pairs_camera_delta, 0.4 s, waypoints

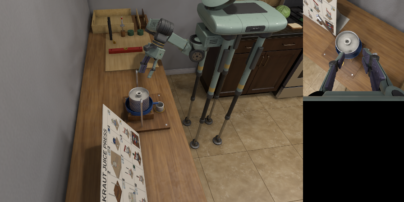R -29 -154 1072, -39 85 36, -68 -53 50, 50. Base. Camera 907, 1 -70 -71

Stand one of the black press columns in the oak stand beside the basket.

position x=-22 y=-118 z=+88 rotation rx=-2.3 ry=+11.6 rz=+16.1 grip=-9 | base forward=+0 left=+0 turn_left=+0.0
